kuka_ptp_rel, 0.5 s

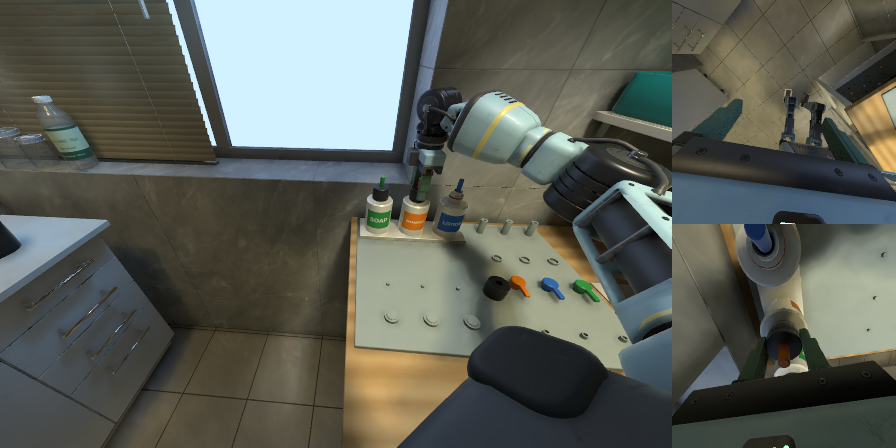R joints 128 62 -84 66 -92 102 -52, 560 -539 153, 0 0 -100, -83 57 0, 43. L joints 15 135 53 113 141 -94 53, 363 236 351, 0 0 -100, 0 -100 0, 110. Torso joints 344. Base. Head -33 36. Camera 209 -47 459, 67 -44 -59, -54 -84 0

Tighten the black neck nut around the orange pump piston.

R: PTP_REL {A1 -0.51, A2 -0.01, A3 0.82, A4 0.02, A5 -0.33, A6 0.26, A7 25.45}
R: GRIP(58.1)
L: PTP_REL {A1 0.00, A2 0.02, A3 0.00, A4 -0.06, A5 0.00, A6 -0.03, A7 -0.03}
